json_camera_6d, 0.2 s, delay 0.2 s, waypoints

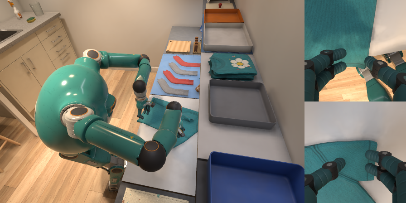R 127 200 940, 11 71 69, -87 41 -28, 30, tips 0 -24 145, 12 23 146, -12 23 146. L -50 84 1074, 8 70 71, -47 65 -59, 27, tips 0 23 145, 12 -22 146, -12 -21 146. Base. Camera 877, -7 -70 -71
{"right": {"position": [0.127, 0.200, 0.940], "rotation": [0.483, 0.571, -0.664, -0.869, 0.410, -0.279], "gripper": 0.030, "thumb": [0.000, -0.024, 0.145], "index": [0.012, 0.023, 0.146], "middle": [-0.012, 0.023, 0.146]}, "left": {"position": [-0.050, 0.084, 1.074], "rotation": [0.877, 0.291, -0.382, -0.474, 0.652, -0.592], "gripper": 0.027, "thumb": [0.000, 0.023, 0.145], "index": [0.012, -0.022, 0.146], "middle": [-0.012, -0.021, 0.146]}, "base": [0.000, 0.000, 0.000]}

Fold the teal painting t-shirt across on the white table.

{"right": {"position": [0.123, 0.207, 0.939], "rotation": [0.485, 0.576, -0.658, -0.868, 0.409, -0.281], "gripper": 0.030, "thumb": [0.000, -0.024, 0.146], "index": [0.012, 0.024, 0.146], "middle": [-0.012, 0.023, 0.146]}, "left": {"position": [-0.052, 0.091, 1.073], "rotation": [0.877, 0.289, -0.383, -0.474, 0.649, -0.596], "gripper": 0.028, "thumb": [0.000, 0.023, 0.145], "index": [0.012, -0.022, 0.146], "middle": [-0.012, -0.022, 0.146]}, "base": [0.000, 0.000, 0.000]}
